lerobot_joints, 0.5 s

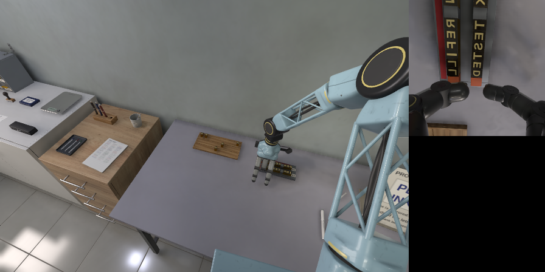R joints 12 46 25 110 -36 31 -138, 681 81 798, 2 0 -100, -100 7 -2, 18, tips 0 -23 158, 30 108 169, 0 19 161, -30 109 169. Torso joints 493. Camera 18 224 1645, 67 17 -72, 25 -97 0
{"j1.pos": 11.7, "j2.pos": 46.4, "j3.pos": 24.7, "j4.pos": 109.6, "j5.pos": -36.5, "j6.pos": 31.0, "j7.pos": -138.2, "grip.pos": 12, "thumb_x.pos": 0.0, "thumb_y.pos": -22.9, "thumb_z.pos": 158.1, "index_x.pos": 30.3, "index_y.pos": 107.9, "index_z.pos": 169.5, "middle_x.pos": 0.0, "middle_y.pos": 18.7, "middle_z.pos": 160.6, "ring_x.pos": -30.3, "ring_y.pos": 108.8, "ring_z.pos": 169.0, "t1.pos": 492.8}

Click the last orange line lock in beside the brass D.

{"j1.pos": 18.4, "j2.pos": 37.5, "j3.pos": 32.3, "j4.pos": 109.4, "j5.pos": -30.3, "j6.pos": 40.9, "j7.pos": -144.3, "grip.pos": 11, "thumb_x.pos": 0.0, "thumb_y.pos": -21.6, "thumb_z.pos": 158.2, "index_x.pos": 30.3, "index_y.pos": 124.0, "index_z.pos": 157.6, "middle_x.pos": 0.0, "middle_y.pos": 18.5, "middle_z.pos": 160.5, "ring_x.pos": -30.3, "ring_y.pos": 124.1, "ring_z.pos": 157.7, "t1.pos": 492.7}
